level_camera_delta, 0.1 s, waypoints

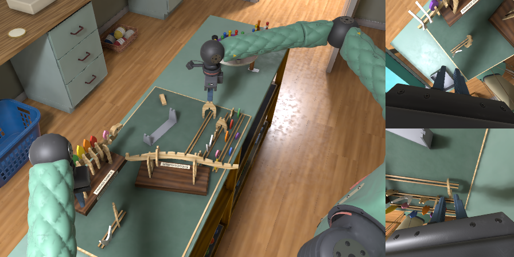R 71 927 1036, 0 100 0, 7 0 100, 21. L -306 793 466, 0 100 0, 97 0 26, 20. Camera 1069, 0 73 68, 100 0 0

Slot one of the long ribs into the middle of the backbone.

R499518500 L500500499500499500500
